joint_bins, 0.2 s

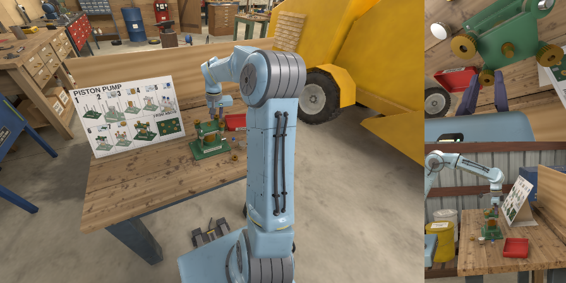R joints 22 26 19 89 -31 79 -12, 574 -82 155, 0 0 -100, 21 98 0, 26. Torso joints 381. Base. Camera 16 153 573, 67 -28 -69, -38 -92 0

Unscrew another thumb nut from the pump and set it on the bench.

139 128 144 132 120 128 51 63 128 128 128 128
